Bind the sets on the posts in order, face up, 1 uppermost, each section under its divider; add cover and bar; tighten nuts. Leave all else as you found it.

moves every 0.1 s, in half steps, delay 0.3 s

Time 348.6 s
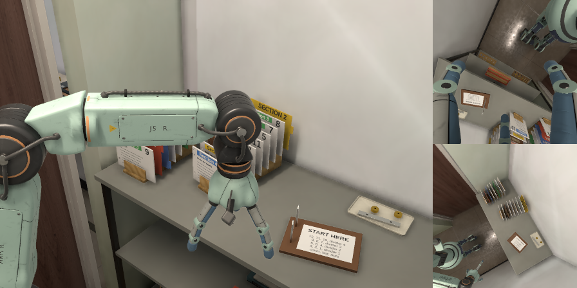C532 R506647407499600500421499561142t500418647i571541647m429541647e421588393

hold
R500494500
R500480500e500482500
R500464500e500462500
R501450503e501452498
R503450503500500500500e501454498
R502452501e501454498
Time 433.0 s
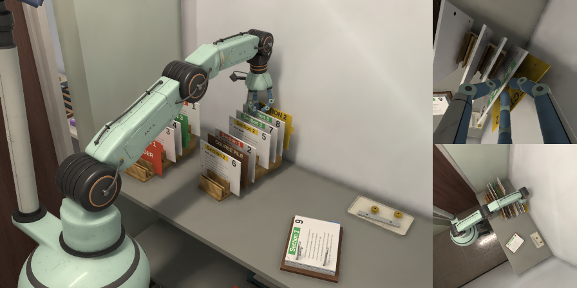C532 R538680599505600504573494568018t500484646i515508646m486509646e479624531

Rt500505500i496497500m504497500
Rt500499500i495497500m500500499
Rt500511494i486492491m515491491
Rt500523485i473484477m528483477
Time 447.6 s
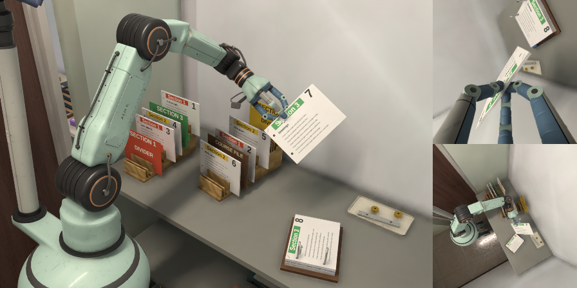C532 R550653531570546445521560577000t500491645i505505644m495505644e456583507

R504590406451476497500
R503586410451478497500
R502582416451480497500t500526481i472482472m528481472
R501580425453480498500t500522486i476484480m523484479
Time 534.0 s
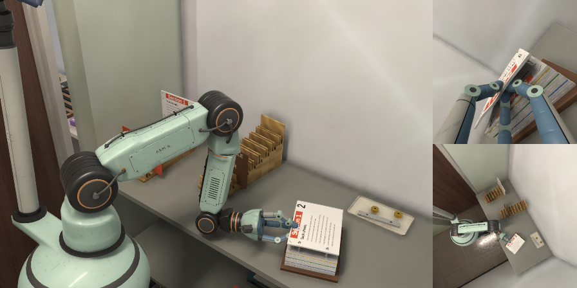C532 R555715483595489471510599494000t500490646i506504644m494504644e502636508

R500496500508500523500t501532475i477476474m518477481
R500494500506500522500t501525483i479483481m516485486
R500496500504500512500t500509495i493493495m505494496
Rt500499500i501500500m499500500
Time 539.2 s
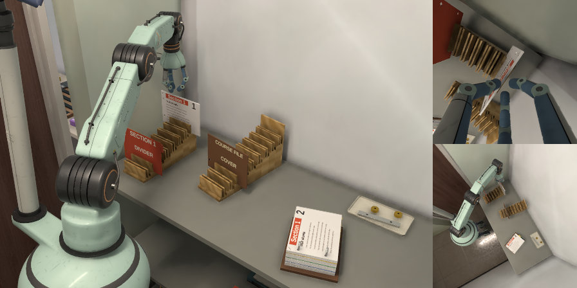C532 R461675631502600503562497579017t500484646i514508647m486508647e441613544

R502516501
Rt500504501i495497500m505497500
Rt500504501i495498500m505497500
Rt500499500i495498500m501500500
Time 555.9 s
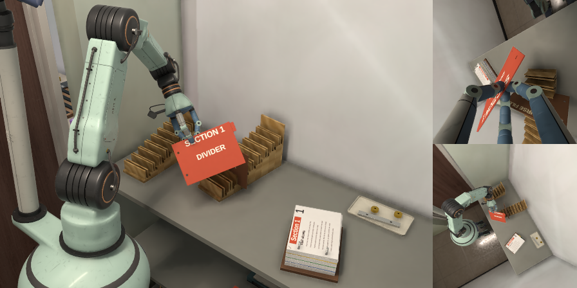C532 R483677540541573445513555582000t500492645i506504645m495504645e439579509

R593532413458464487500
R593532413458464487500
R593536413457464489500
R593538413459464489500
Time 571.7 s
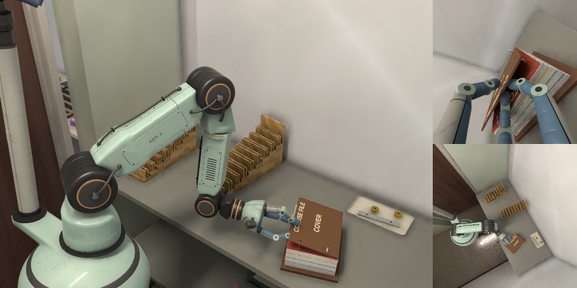C532 R554711481595513472491599515017t500482646i513507646m486509646e496617504

R454484517502502501500t500493500i506503500m494502500
R452480527507506503500m494503500
R454478537512512507500i505503500
R458476548518518510500
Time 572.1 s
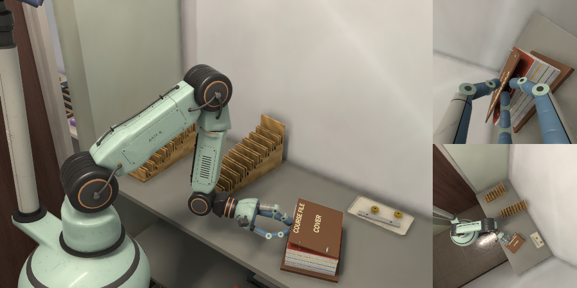C532 R547710484595513472491598515022t500481646i516509647m484509647e492615508

R461474557524524510500
R465472568530530512500
R469472574534532517500
R471470579536534517500
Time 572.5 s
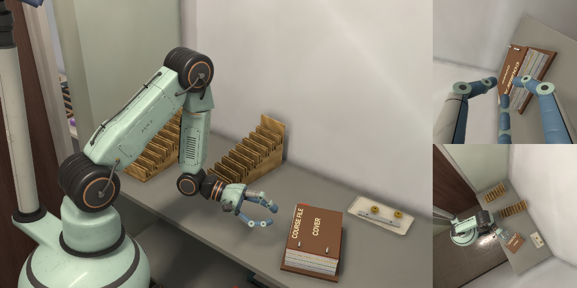C532 R537705493590523462488595529033t500476646i521512647m479512647e477604516

R473470584538534518500
R477470590540536519500
R482470590538536518500
R483470593538536518500
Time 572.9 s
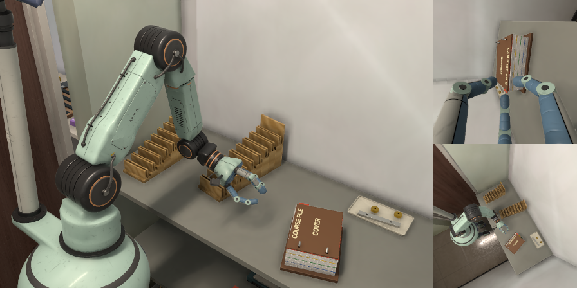C532 R529699510574546451488581557033t500476646i521512647m479512647e462591514

R486472592538536518500
R488472590538536518500
R490474587538536518500
R492474586538536518500
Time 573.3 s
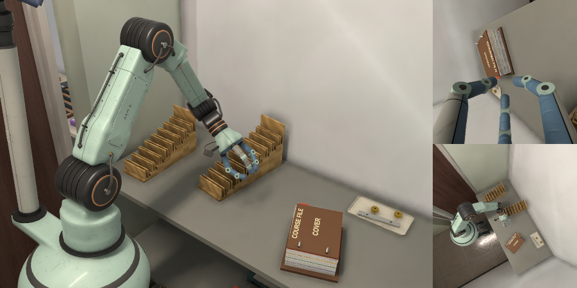C532 R525694528555566450495563577033t500476646i521512647m479512647e457587513

R494476582538536518500
R496478576538536518500
R497480570538536518500
R499482565536536517500
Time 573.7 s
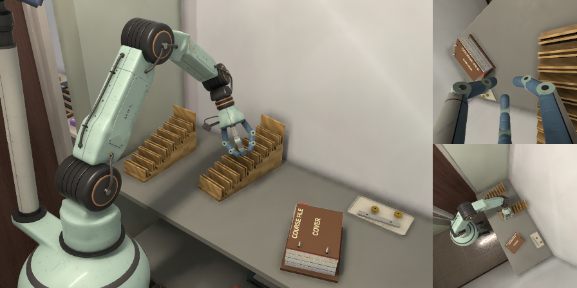C532 R521689548532586460511539592033t500476646i521512647m479512647e457588514

R500486556534532517500
R499490549531530515500
R500490541527526513500
R501492533522522509500
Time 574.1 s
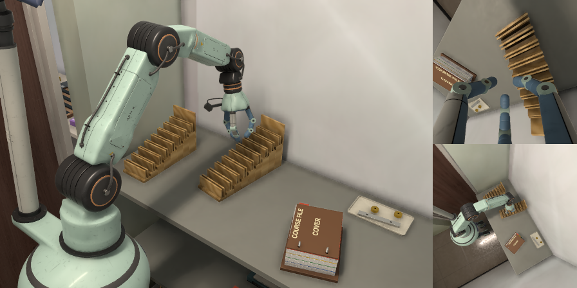C532 R519684566510598483535513593033t500476646i521512647m479512647e462591514

R501496522517516507500
R500498511509508504500
hold
hold
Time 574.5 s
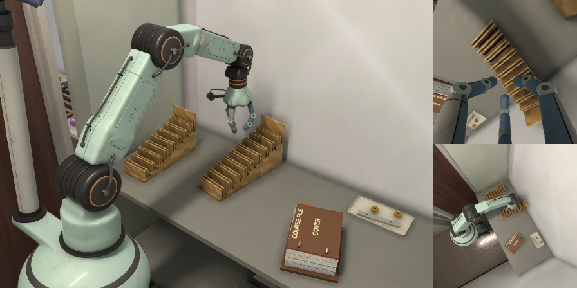C532 R518682575501600498549501587033t500476646i521512647m479512647e464592514

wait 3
B500499500
B500497500
B500494500
B500491500
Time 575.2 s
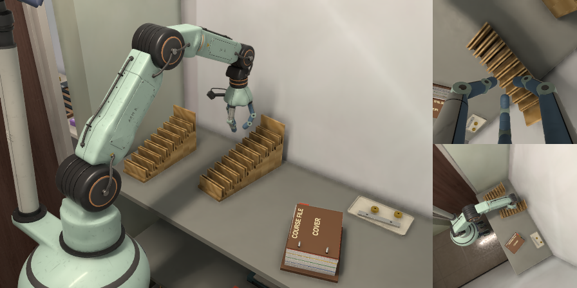C532 R518682575500600500550500587033t500476646i521512647m479512647e464591514

B499488500
B499486500
B500483500
B500480500
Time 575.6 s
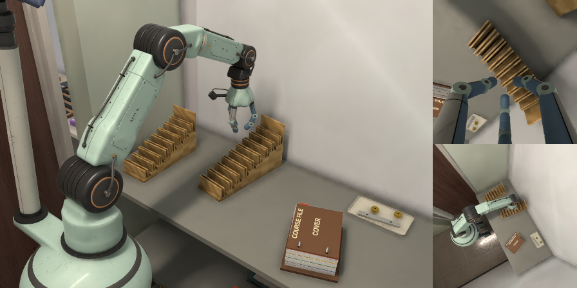C532 R520682574501600500550500587033t500476646i521512647m479512647e466591512

B500477500
R503500499 B499475501
B499472501
B500471500
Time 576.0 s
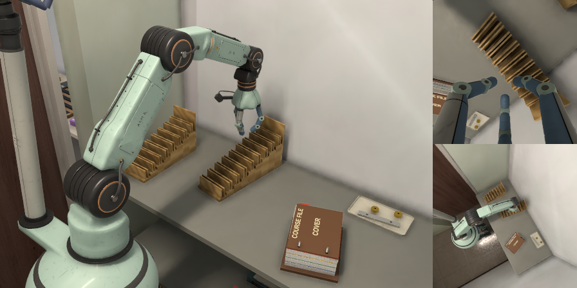C532 R526682568501600500550500587033t500476646i521512647m479512647e473591506

B500469500
B499467500
B499465500
B499464500
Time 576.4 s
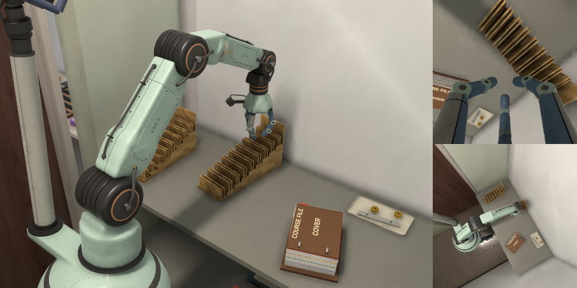C532 R535682561501600500550500587033t500476646i521512647m479512647e480591500

B500463501
B500463501
B499462500
B499461500
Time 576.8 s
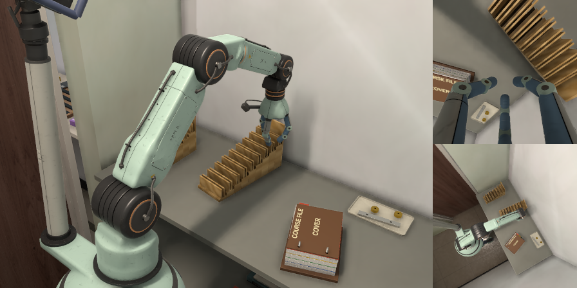C532 R546682552501600500550500587033t500476646i521512647m479512647e492591490

B499461500
B499461500
B499461500
B500462501
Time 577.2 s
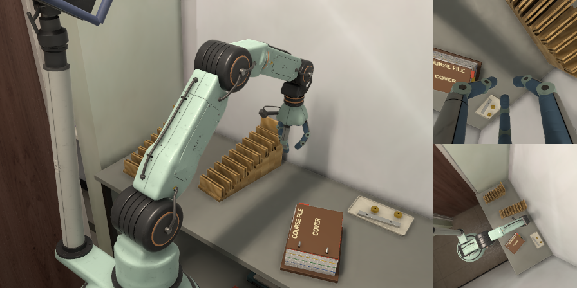C532 R559682541501600500549500587033t500476646i521512647m479512647e505591480

B500463501
B499464500
B499465500
B499466500
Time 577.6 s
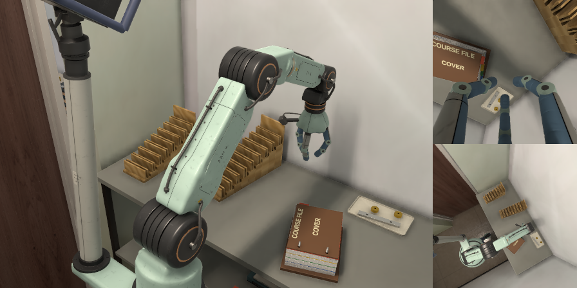C532 R573682530500600500549500587033t500476646i521512647m479512647e519591469

B500467500
B500469500
B500472501
B499475501
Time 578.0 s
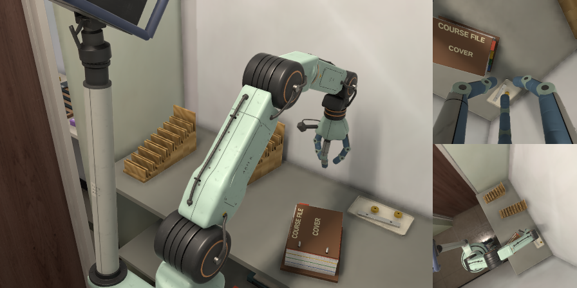C532 R586682519500600500549500587033t500476646i521512647m479512647e533591457

B499476500
B499478500
B500481500
B500484500
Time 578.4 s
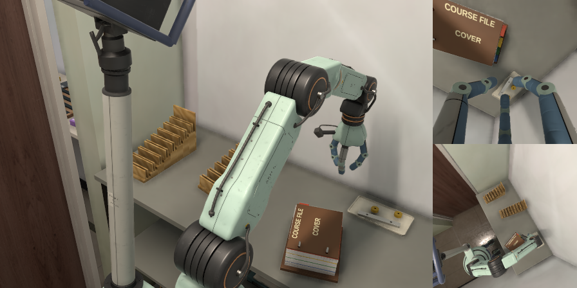C532 R594682513500600500549500587033t500476646i521512647m479512647e540591451

B500487500
B500490500
B500493500
B500496500
